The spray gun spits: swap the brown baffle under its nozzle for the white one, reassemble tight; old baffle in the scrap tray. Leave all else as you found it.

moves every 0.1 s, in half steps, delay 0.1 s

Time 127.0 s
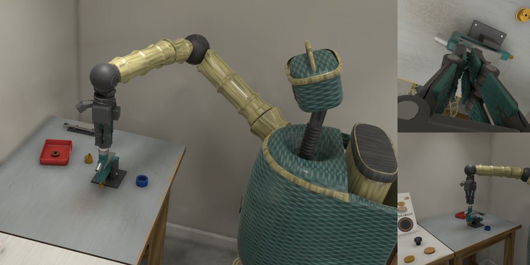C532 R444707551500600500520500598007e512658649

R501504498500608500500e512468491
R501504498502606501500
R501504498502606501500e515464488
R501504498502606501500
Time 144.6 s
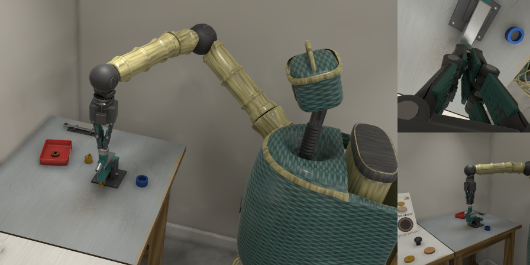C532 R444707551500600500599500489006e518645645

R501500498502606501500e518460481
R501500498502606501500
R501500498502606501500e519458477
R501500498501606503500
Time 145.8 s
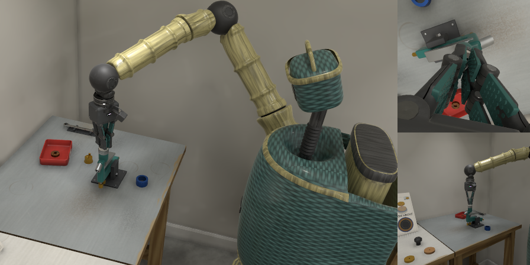C532 R444707551500600500422500438006e531616625

R501500498502604501500e526454439
R501500498502606501500
R501500498502606501500e528456427
R501500498502606501500
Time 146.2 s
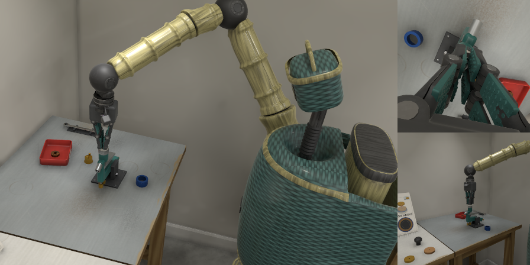C532 R444707551500600499401500511006e537606613

R501500498502606501500e527462418
R501500498504582501500
R501500498502542501500
hold
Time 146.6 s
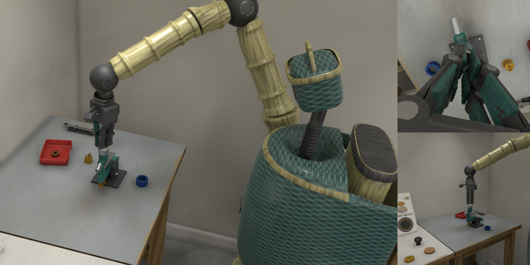C532 R444707551500600500432500573007e542599597

hold
R500500500500502500516
hold
hold
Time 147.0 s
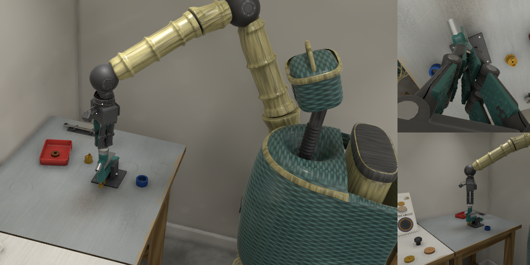C532 R444707551500600500436500577009e543598596

hold
hold
hold
R501474498e516488480
R499450504500494500500e525482477
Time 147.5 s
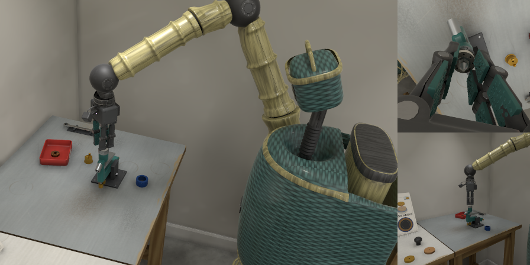C532 R444707551500600500436500577023e543598595

R489446526500472500500e512496519
R477462551500448500509e493516566
R470486566499424497500e479534594
R471500562499406497500e471548604
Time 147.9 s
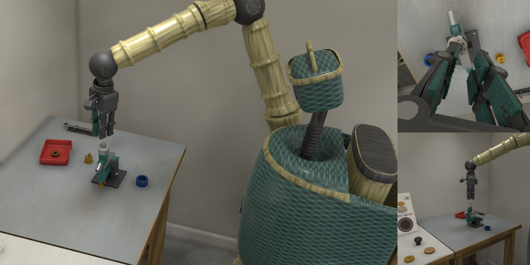C532 R442698556500600500422500563023e545597599

R476508555500398500500e467554603
R476516553500396500500e469556597
R476522553500396500500e470560589
R475524551500396500500e473562582
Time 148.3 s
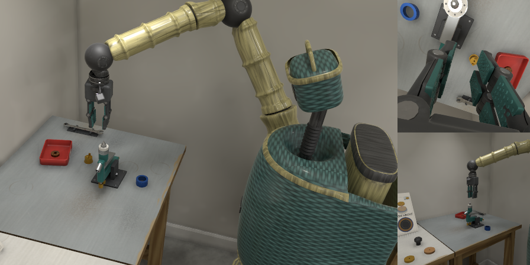C532 R436699569500600500400500495032e539608621

R477524551500396500500e475564576
R477524551501396498500e475564568
R477526551501396498500e477564562
R478528549500396500500e481562559
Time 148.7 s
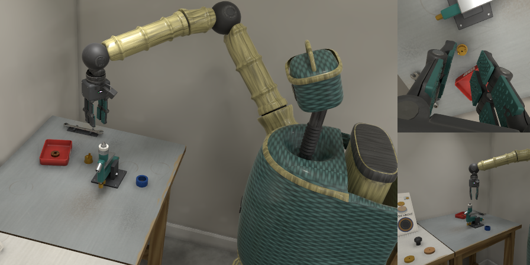C532 R431704580500600500432500427032e533622638

R479528548498396499500e483562553
R479528548498398499500e485560548
R479530548500398500500e486558544
R479528548500400500500e488556540
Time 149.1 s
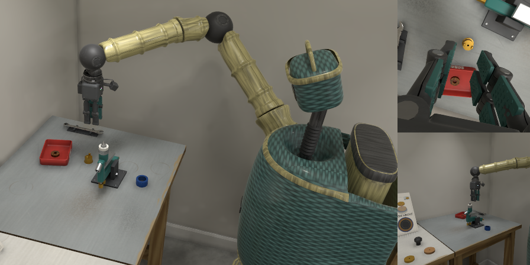C532 R427710591500600499502499400032e530635649

R479526546500402500500e490552535
R477526545500402500500e490552533
R479528548500400500500e491550531
R479528548500400500500e492548527
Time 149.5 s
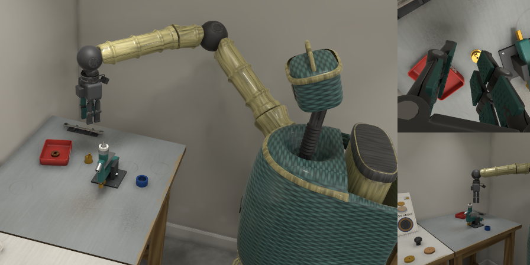C532 R422716602500600500568500427032e527647657

R479526546500402500500e494544523
R480526544500406500500e494542521
R480524544500406500500e495540519
R479526546500406500500e496540518
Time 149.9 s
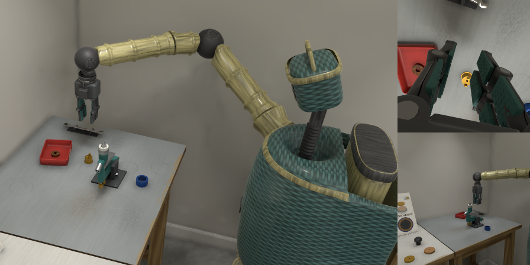C532 R418722612500600500600500491032e526657663

R480526544500406500500e495538515
R481528542500406500500e496538516
R480528544499406502500e495538515
R479530546500406500500e497538514
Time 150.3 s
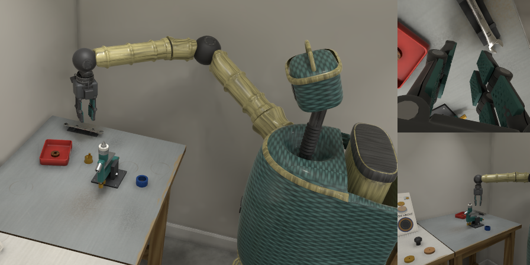C532 R413728622500600500582500557032e524665666

R479532546500408500500
R481542542500424500500
R481546540499446502500
R489538526499470502500
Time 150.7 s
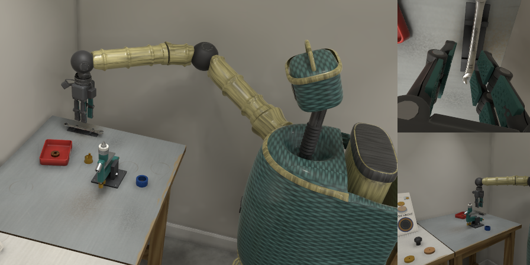C532 R409736632500600500532500595032e523673668

R497526509
R500514500
R501506498
hold
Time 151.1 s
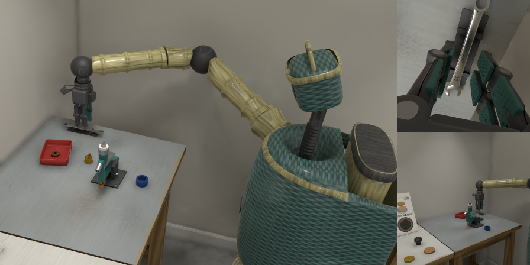C532 R408742636500600499519501598032e522676669

hold
hold
R501520498e497516503
R500542500e494524504
